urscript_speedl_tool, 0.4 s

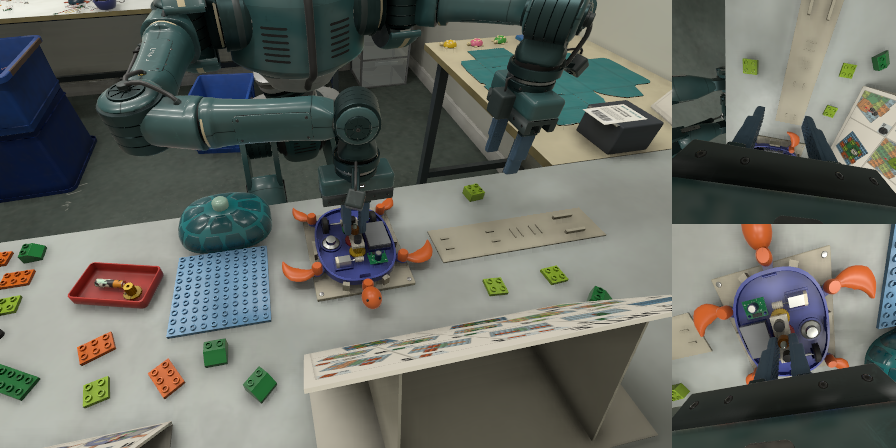R 25 450 447, 1 100 0, -98 1 -18, 15. L 269 347 504, 0 100 1, 18 1 -98, 53. Base. Camera 1316, -1 71 71, 100 2 0

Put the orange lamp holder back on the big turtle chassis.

speedl(in_tool([0.000, 0.000, 0.000, 0.00, 0.00, 0.00]), a=5) # right
rq_move(184) # right
speedl(in_tool([0.000, 0.000, 0.000, 0.00, 0.00, 0.00]), a=5) # left
rq_move(132) # left
set_base([0.000, 0.000, 0.000])
